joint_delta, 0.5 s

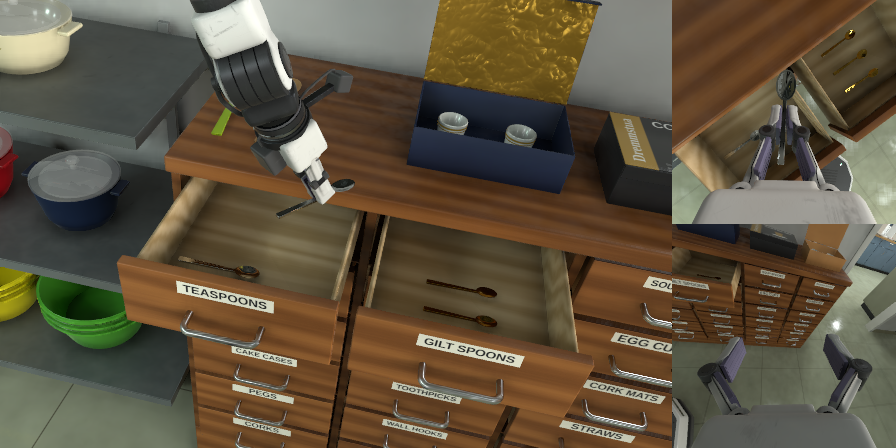R joints 136 48 120 112 -37 -27, 582 -316 1005, 77 53 -36, 63 -72 29, 96. L joints 134 32 117 32 16 125, 561 389 911, 47 1 -88, 11 -99 4, 6. Torso joints 674. Camera 175 -149 1403, 47 60 -64, 83 -55 9

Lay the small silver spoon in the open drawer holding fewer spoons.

R500500500501500499500 L332467472299589764494
